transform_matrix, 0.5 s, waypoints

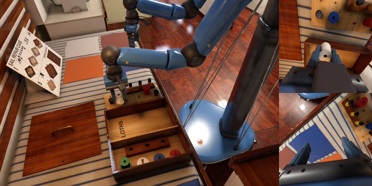R 532 3 937, 0 0 -100, 0 100 0, 94. L 530 350 866, 0 0 -100, -90 -43 0, 34. Base. Camera 271 922 1484, 19 -69 -70, -98 -21 -7
right matrix: -1.000 0.000 -0.001 0.532 0.000 1.000 0.000 0.003 0.001 0.000 -1.000 0.937; gripper: 0.094
left matrix: 0.432 -0.902 0.003 0.530 -0.902 -0.432 -0.003 0.350 0.004 -0.001 -1.000 0.866; gripper: 0.034
base: 0.000 0.000 0.000

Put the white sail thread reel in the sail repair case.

right matrix: -1.000 0.000 0.000 0.532 0.000 1.000 0.000 0.003 0.000 0.000 -1.000 0.937
left matrix: 0.433 -0.902 0.001 0.421 -0.902 -0.433 0.001 0.514 0.000 -0.002 -1.000 0.866; gripper: 0.031
